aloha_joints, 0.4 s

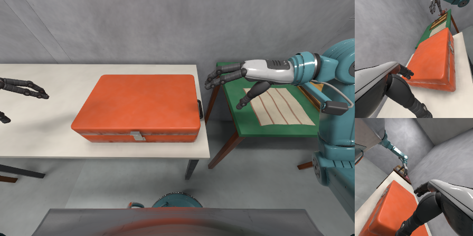R joints 44 39 -5 128 98 -80 -18, 414 -132 262, 12 49 -86, 20 84 50, 96, tips 15 -12 123, 22 105 124, 4 106 126. L joints 103 103 -83 101 126 -66 -51, 413 472 215, 12 -12 -98, -71 68 -18, 96, tips 15 12 123, 20 -105 124, 4 -104 125. Torso joints 229. Base. Head 0 54. Camera 174 0 493, 58 0 -81, 0 -100 0
[1.792, 1.794, -1.454, 1.762, 2.207, -1.148, -0.892, 1.00, 0.015, 0.012, 0.123, 0.020, -0.105, 0.124, 0.004, -0.104, 0.125, 0.768, 0.674, -0.080, 2.239, 1.704, -1.397, -0.314, 1.00, 0.015, -0.012, 0.123, 0.022, 0.105, 0.124, 0.004, 0.106, 0.126, 0.229, 0.000, 0.000, 0.000, 0.001, 0.951]

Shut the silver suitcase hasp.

[1.794, 1.805, -1.452, 1.771, 2.209, -1.150, -0.893, 1.00, 0.015, 0.012, 0.123, 0.020, -0.106, 0.124, 0.004, -0.106, 0.125, 0.764, 0.677, -0.074, 2.252, 1.706, -1.396, -0.307, 1.00, 0.016, -0.012, 0.124, 0.021, 0.105, 0.124, 0.004, 0.106, 0.126, 0.229, -0.017, 0.000, 0.000, -0.001, 0.950]
